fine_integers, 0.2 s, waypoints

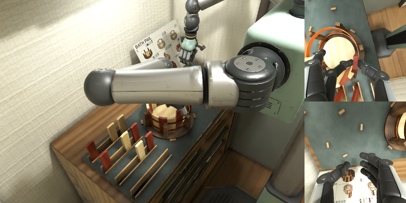R 563 -261 199, 0 0 -100, 3 100 0, 24, tips 0 -22 145, 23 20 146, 0 20 146, -23 20 146. L 381 62 176, 5 -33 -94, -95 27 -14, 5, tips 0 13 144, 23 -79 145, 0 -10 146, -23 -84 143. Base. Camera -62 683 951, 51 -52 -68, -74 -67 -5
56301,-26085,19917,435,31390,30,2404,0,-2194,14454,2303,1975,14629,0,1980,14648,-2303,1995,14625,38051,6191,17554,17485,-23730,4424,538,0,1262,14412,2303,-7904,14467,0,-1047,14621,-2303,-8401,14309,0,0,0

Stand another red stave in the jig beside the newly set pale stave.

56264,-26086,19891,431,31392,37,2420,0,-2208,14450,2303,1986,14624,0,2018,14642,-2303,2006,14619,38022,6318,15932,17498,-23736,4480,0,0,179,13914,2303,-7876,14480,0,815,13731,-2303,-8943,13932,-9,3,7
